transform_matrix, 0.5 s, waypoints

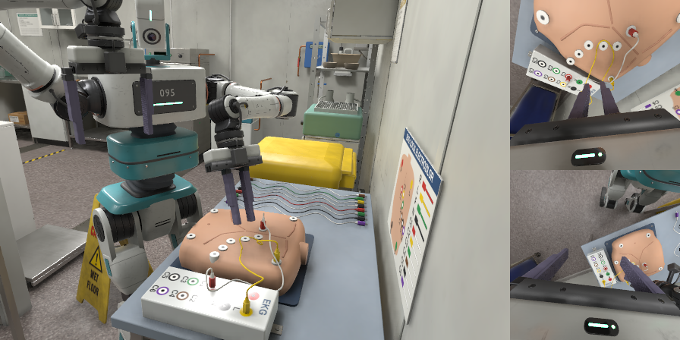R 370 -240 373, 0 0 -100, 0 100 0, 128. L 539 -31 175, 41 -10 -91, 23 97 0, 25. Base. Camera 1048 -482 538, -68 65 -34, 68 73 3
right matrix: -1.000 0.001 0.000 0.370 0.001 1.000 0.001 -0.240 0.000 0.001 -1.000 0.373; gripper: 0.128
left matrix: -0.882 0.229 0.412 0.539 0.207 0.973 -0.098 -0.031 -0.423 -0.001 -0.906 0.175; gripper: 0.025
base: 0.000 0.000 0.000

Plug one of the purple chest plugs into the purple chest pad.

right matrix: -1.000 0.001 0.001 0.370 0.001 1.000 0.000 -0.240 -0.001 0.000 -1.000 0.373
left matrix: -0.994 -0.055 -0.089 0.415 -0.055 0.998 -0.006 0.081 0.090 -0.001 -0.996 0.177
